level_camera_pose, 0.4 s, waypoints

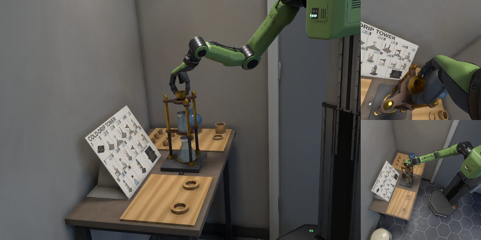R -34 440 1673, 1 100 0, -76 0 65, 48, tips 14 13 124, 23 76 125, 6 75 125, -10 44 55. Base. Camera 780, -3 32 95, 100 8 0
R492610668501600500424500565048t500500500i500500500m500500500r500500500 B500500500

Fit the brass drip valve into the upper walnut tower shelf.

R491616668500600500420500560034t502522496i500489498m501490497r500499500
